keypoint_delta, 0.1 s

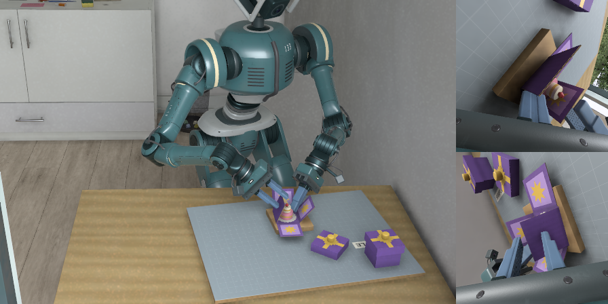R 170 966 1545, 78 62 -7, -62 78 5, 30. L 217 1011 1576, -45 71 -54, -45 -71 -55, 0. Base. Camera 1054, 1 47 88, 100 -2 0

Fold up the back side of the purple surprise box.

R496501499501499500501499500 L499508500499499499504505504
